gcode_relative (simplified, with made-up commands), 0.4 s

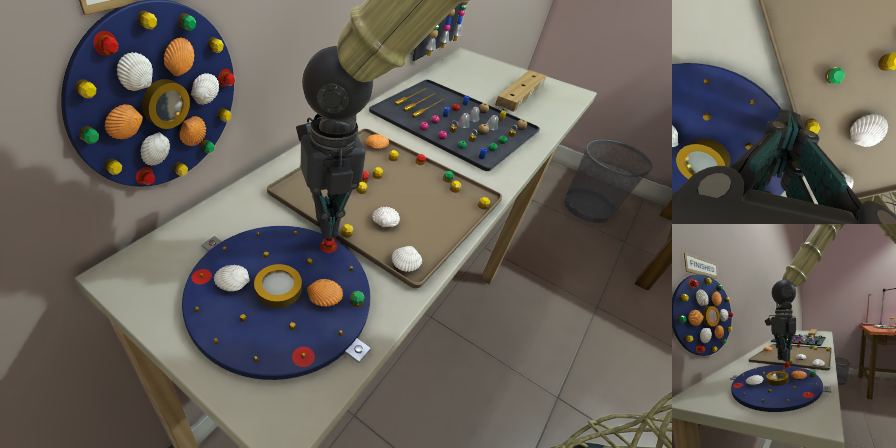R 795 -66 49, 1 0 -100, -81 -59 -1, 0. Base. Camera 630 418 523, 21 -70 -69, -93 -35 6

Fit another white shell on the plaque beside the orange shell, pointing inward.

G91 G1 X-43.9 Y-2.0 Z16.9 A0.0 B0.0 C18.4 S0.2
